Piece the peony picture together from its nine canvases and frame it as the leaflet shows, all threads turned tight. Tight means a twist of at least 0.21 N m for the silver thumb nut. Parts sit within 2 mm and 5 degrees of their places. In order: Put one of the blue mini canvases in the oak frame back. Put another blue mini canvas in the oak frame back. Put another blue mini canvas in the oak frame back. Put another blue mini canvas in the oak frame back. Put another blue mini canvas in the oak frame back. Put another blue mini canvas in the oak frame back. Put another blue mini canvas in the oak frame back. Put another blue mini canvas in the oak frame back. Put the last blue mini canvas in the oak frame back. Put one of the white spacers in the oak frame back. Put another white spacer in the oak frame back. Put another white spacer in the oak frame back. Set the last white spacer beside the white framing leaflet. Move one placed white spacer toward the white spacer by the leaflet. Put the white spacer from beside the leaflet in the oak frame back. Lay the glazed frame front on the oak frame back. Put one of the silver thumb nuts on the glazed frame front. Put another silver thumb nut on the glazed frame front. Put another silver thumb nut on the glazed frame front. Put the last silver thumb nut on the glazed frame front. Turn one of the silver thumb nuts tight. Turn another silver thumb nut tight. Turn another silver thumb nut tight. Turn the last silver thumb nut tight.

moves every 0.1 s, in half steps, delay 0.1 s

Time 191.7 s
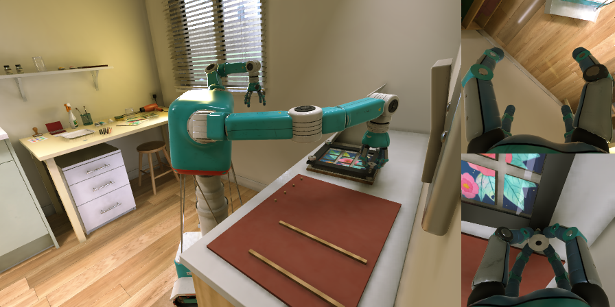C523 R617601437500600500538501407023t500482622i519500622m500519622r483500622e549551414 L529572612500600500439500421119t500567623i566500623m500434623r433500623e469525650

R498510500
hold
R498500500
hold
hold
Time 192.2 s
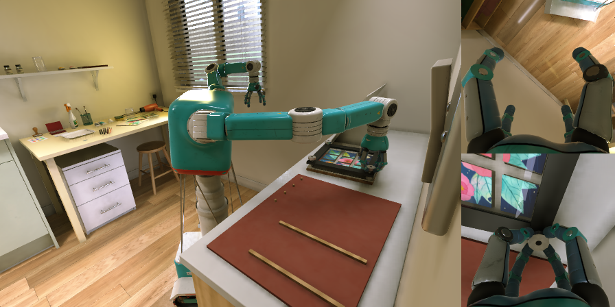C523 R617604438500600500537501407023t500482622i519500622m500519622r483500622e549552414 L529572612500600500439500421119t500567623i566500623m500434623r433500623e469525650

R498500500 L513502480500494500500t500495500i495500500m500504500r504500500
R498504500t500507496i489500495m500489495r511500495 L531506459500486500500t500487500i487500500m500512500r512500500
R500506500t500502499i496500499m500496499r504500499 L550512438500478500500m500512500
Rt500499500i501500500m500501500r499500500 L563516422500472500500t500491500i488500500m500512500r511500500
Rt500498500i502500500m500502500r498500500 L569520414500470500500t500496500i488500500m500512500r512500500e651544484
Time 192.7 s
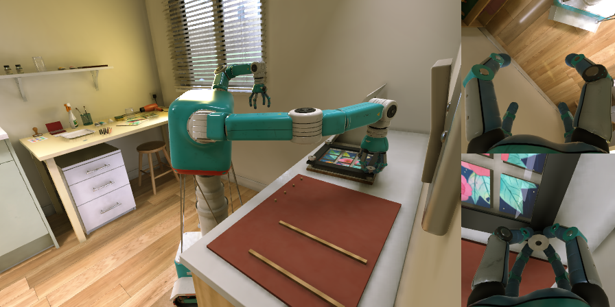C523 R617605437500600500537500407024t500482622i519500622m500519622r482500623e549552414 L537574601500600500449500414097t500555623i555500623m500444623r444500623e483529652

Rt500497500i503500500m500503500r497500500 L572520409500468500500t500497500i488500500m500512500r512500500
R498494500t500496500i504500500m500504500r496500500 L573518407500468498500t500496500i488500500m500512500r512500500
R498488500500498500500t500495500i505500500m500505500r494500500 L571520407500468498500t500493500i488500500m500512500r512500500
R498472499500494500500t500496500 L571520407500468498500t500491500i488500500m500512500r512500500
R498458499500482500500t500495501i504500501m500504501r495500501 L571520407500468500500t500491500i488500500m500512500r512500500
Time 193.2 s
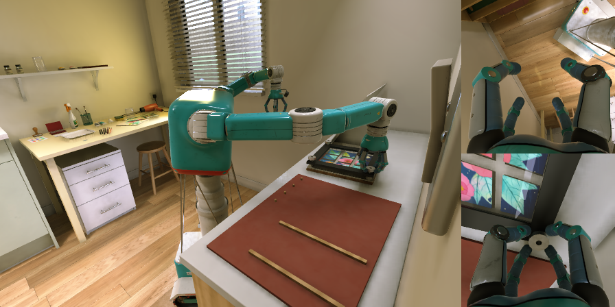C523 R617603438499600500539501408034t500476622i524500622m500524622r476500623e549552414 L558581576500600500477500403073t500548623i539500623m500461623r460500623e522540641

R500460500500450498500 L569518408500468500500t500490500i495500500m500505500r510500500
R500474500500416498500r498500500 L572518409500468498500t500488500i495500500m500505500r506500500e573508413
R498484499500398500500t500499500m500501500 L572520409500468498500t500488500i497500500m500504500r504500500
R498488499500394500500i501500500 L572520409500468498500t500498499i495500499m500506499r505500499
R498492500500392500500e501492504 L572520409500468498500t500495498i489500497m500512497r511500497
